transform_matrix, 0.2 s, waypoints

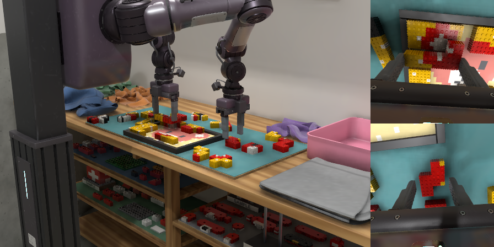R 467 -196 54, 0 -1 -100, 100 -3 0, 58. L 422 98 68, 0 0 -100, -1 -100 0, 94. Base. Camera -691 -1253 538, 64 72 -28, 74 -67 -2
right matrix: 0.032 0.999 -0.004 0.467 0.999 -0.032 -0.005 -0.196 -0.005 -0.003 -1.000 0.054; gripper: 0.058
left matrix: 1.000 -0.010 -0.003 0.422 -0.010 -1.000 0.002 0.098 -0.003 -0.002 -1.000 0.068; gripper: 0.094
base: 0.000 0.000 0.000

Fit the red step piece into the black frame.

right matrix: 0.032 0.999 -0.004 0.467 0.999 -0.032 -0.005 -0.196 -0.006 -0.004 -1.000 0.043
left matrix: 1.000 -0.010 -0.003 0.422 -0.010 -1.000 0.002 0.098 -0.003 -0.002 -1.000 0.060; gripper: 0.084
